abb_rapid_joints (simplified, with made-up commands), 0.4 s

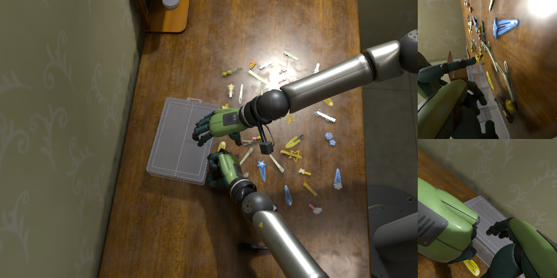R joints 59 -4 -74 39 37 -31 29, 710 104 811, 15 13 -98, 88 43 20, 96, tips 15 -13 123, 21 97 126, 4 107 125, -12 107 122, -29 105 102. L joints 51 34 -81 66 11 -6 -9, 707 178 785, 78 18 -59, -24 97 -1, 17, tips 17 -24 106, 17 -69 108, 6 -43 71, -10 -40 64, -22 -39 57. Camera 515 411 1777, 22 -29 -93, -90 -43 -7
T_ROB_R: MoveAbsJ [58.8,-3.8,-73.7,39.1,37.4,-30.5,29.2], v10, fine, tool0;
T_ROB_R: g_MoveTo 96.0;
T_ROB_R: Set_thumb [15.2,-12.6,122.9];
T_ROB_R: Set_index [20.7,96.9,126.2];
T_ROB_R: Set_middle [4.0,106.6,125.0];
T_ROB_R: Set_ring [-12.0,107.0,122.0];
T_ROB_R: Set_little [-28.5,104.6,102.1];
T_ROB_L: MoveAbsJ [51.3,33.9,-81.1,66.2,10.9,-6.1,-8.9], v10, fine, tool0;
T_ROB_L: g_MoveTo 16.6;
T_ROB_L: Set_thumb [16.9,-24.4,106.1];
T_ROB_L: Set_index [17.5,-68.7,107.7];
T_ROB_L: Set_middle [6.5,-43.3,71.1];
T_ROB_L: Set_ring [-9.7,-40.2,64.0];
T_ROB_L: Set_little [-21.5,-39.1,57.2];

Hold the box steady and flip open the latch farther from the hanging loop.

T_ROB_R: MoveAbsJ [59.2,-7.0,-73.7,31.1,46.4,-32.7,20.6], v80, fine, tool0;
T_ROB_R: g_MoveTo 84.6;
T_ROB_R: Set_thumb [15.6,-11.9,122.6];
T_ROB_R: Set_index [20.8,91.2,127.2];
T_ROB_R: Set_middle [5.3,85.8,129.0];
T_ROB_R: Set_little [-28.6,104.7,102.3];
T_ROB_L: MoveAbsJ [48.1,32.7,-76.1,63.9,10.8,-1.0,-7.9], v50, fine, tool0;
T_ROB_L: g_MoveTo 24.0;
T_ROB_L: Set_thumb [16.9,-19.4,106.1];
T_ROB_L: Set_index [16.7,-74.0,108.1];
T_ROB_L: Set_middle [6.5,-43.4,74.3];
T_ROB_L: Set_ring [-9.7,-40.2,65.9];
T_ROB_L: Set_little [-21.5,-39.1,59.2];
